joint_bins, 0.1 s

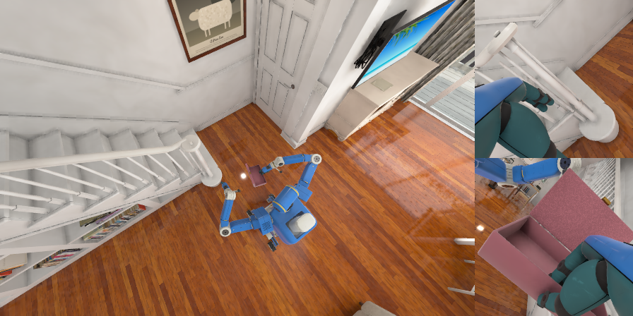R joints 97 87 -75 131 132 -30 -21, 421 -43 434, 10 39 -92, 24 88 40, 0, tips 15 32 124, 20 46 124, 3 47 123. L joints 43 81 3 120 79 -99 40, 490 323 471, 9 0 -100, -100 0 -9, 96, tips 15 12 123, 21 -106 124, 4 -106 125. Torso joints 395. Base. Camera 73 389 1930, 38 -20 -90, -56 -83 -5

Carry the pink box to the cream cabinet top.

128 127 128 128 127 128 129 0 128 128 128 128 128 128 128 128 128 127 128 128 128 128 128 127 255 128 128 128 128 128 128 128 128 128 128 125 116 128
